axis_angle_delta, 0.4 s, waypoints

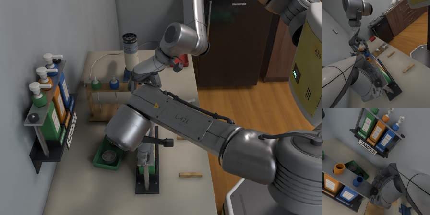R 620 -22 960, -1 -1 -100, 100 -4 -1, 27, tips 15 29 134, 26 71 135, 7 73 135, -11 47 60. L 621 230 960, 0 2 -100, 6 100 2, 26, tips 15 -29 134, 26 -72 135, 6 -71 135, -11 -47 60. Base. Camera 575 807 1638, 0 -75 -66, -100 2 -2

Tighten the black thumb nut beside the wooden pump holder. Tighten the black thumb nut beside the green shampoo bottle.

right position: -0.1 -0.2 0.0; rotation: 0.01 0.00 1.00 40.8; gripper: 2.8; thumb: 0.0 -0.1 0.0; index: 0.0 0.1 0.0; middle: 0.0 0.1 0.0; ring: 0.0 -0.3 0.9
left position: 0.0 0.0 0.1; rotation: -0.01 -0.02 1.00 40.8; gripper: 2.8; thumb: 0.0 0.1 0.0; index: 0.0 0.0 0.0; middle: 0.1 -0.2 0.0; ring: 0.0 0.2 0.7
base: 0.0 0.0 0.0
